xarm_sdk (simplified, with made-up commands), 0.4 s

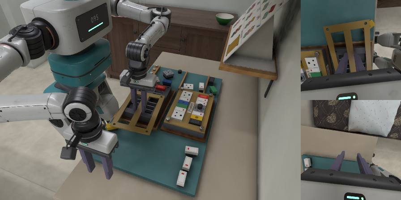R 410 -429 100, 1 0 -100, -100 -3 -1, 50. L 384 -108 70, 0 1 -100, -99 -11 0, 25. Base. Camera 683 -689 658, -30 71 -64, 92 39 0
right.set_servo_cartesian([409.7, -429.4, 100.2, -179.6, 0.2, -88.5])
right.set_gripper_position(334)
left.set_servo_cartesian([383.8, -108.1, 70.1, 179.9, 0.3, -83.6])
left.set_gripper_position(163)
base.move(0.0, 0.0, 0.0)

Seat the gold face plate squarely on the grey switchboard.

left.set_servo_cartesian([383.7, -108.1, 76.1, 179.8, 0.3, -83.6])
left.set_gripper_position(0)
base.move(0.0, 0.1, 0.0)
